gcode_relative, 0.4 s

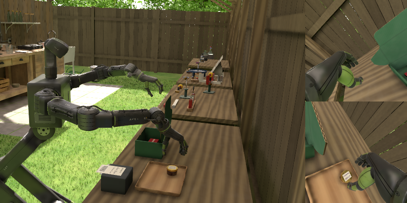R 663 -344 915, -1 1 -100, 97 26 -1, 71, tips 15 4 125, 21 90 126, 4 90 125, -13 90 121, -28 92 108. L 618 177 1081, 40 -13 -91, -87 28 -42, 44, tips 15 -17 124, 21 -76 125, 4 -76 125, -12 -77 122, -27 -79 109. Base. Camera 432 -1677 1514, 9 96 -25, 100 -8 5

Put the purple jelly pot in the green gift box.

T1 G91 G1 X0.4 Y-0.6 Z-44.0 A-0.5 B0.0 C0.0 S70.7
T2 G91 G1 X0.0 Y0.0 Z0.0 A0.0 B0.0 C0.0 S44.1
